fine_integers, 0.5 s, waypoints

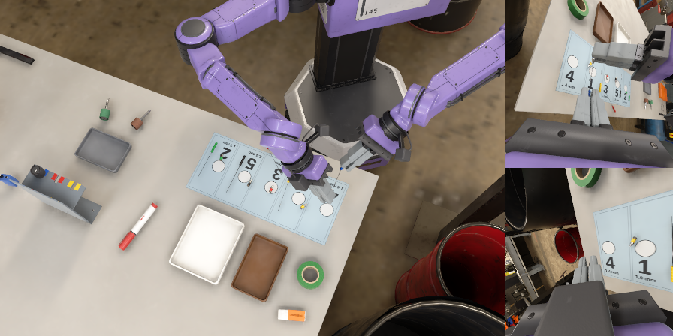R 584 -300 88, 46 39 -79, -48 -64 -60, 7. L 518 -232 93, 20 -73 -65, -48 -65 59, 5. Camera 914 -465 1152, -38 1 -92, 21 98 -7
58377,-30012,8799,-23922,8536,-4317,657,51819,-23240,9287,22756,-4896,4950,541

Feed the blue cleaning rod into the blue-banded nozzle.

58367,-29999,8824,-23919,8532,-4316,743,54607,-25297,9229,22744,-4879,4977,682
